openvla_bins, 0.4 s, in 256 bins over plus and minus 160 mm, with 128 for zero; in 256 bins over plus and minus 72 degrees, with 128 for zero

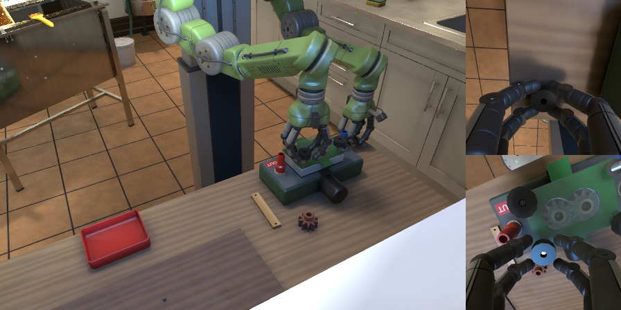R 178 -7 899, 3 79 61, 99 -11 10, 26, tips 19 -20 147, 18 21 147, -18 21 147, -18 -21 147. L 375 -48 1129, 4 79 61, -88 32 -36, 7, tips 19 12 145, 18 -11 145, -18 -12 146, -18 13 145. Base. Camera 1548, -3 -79 -61

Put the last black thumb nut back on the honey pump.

128 128 128 125 63 77 52 128 128 128 128 128 128 128 128 128 128 128 128 128 128 128 128 128 128 0 128 128 128 129 128 127 129 128 127 129 128 128 128 128 128
